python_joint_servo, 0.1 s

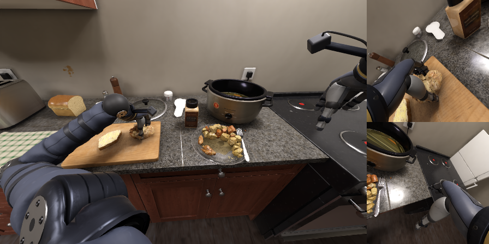R joints 116 21 -85 86 -100 91 -115, 575 -34 240, 0 0 -100, 100 0 0, 96, tips 15 -12 123, 21 106 124, 4 106 125, -13 107 122, -28 104 102. L joints -46 62 69 137 57 -93 50, 339 488 52, 4 3 -100, -82 -57 -5, 64, tips 16 0 126, 21 -79 125, 4 -79 125, -13 -85 122, -28 -79 109. Torso joints 614. Camera 116 58 430, 60 53 -60, 66 -75 0
right.servo_j([2.032, 0.360, -1.484, 1.507, -1.744, 1.581, -2.003])
right.gripper.move(0.096)
right.move_thumb(0.015, -0.012, 0.123)
right.move_index(0.021, 0.106, 0.124)
right.move_middle(0.004, 0.106, 0.125)
right.move_ring(-0.013, 0.107, 0.122)
right.move_little(-0.028, 0.104, 0.102)
left.servo_j([-0.805, 1.081, 1.196, 2.400, 0.995, -1.617, 0.864])
left.gripper.move(0.064)
left.move_thumb(0.016, 0.000, 0.126)
left.move_index(0.021, -0.079, 0.125)
left.move_middle(0.004, -0.079, 0.125)
left.move_ring(-0.013, -0.085, 0.122)
left.move_little(-0.028, -0.079, 0.109)
torso.move(0.614)

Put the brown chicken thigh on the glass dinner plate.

right.servo_j([2.032, 0.361, -1.484, 1.508, -1.744, 1.580, -2.003])
left.servo_j([-0.770, 1.133, 1.242, 2.392, 1.056, -1.681, 0.869])
left.gripper.move(0.048)
left.move_thumb(0.014, -0.021, 0.126)
left.move_index(0.020, -0.070, 0.124)
left.move_middle(0.004, -0.072, 0.123)
left.move_ring(-0.013, -0.083, 0.122)
left.move_little(-0.027, -0.077, 0.109)
